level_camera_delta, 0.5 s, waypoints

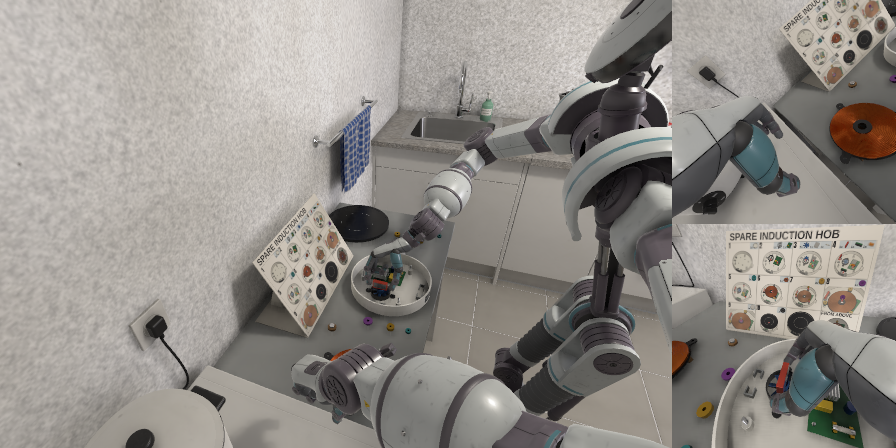R 116 865 916, -19 85 -48, -92 2 39, 37, tips 21 18 153, 22 97 154, 9 54 91. L -67 747 433, -1 100 0, 77 1 -63, 50, tips 21 -10 153, 21 -106 155, 8 -54 93. Base. Camera 1702, -2 56 83, 100 4 0

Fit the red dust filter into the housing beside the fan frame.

R500494500498499502501t500499500i500500500m500500502 L500500500500500500499t500500500i500500500m500500499 B500500500
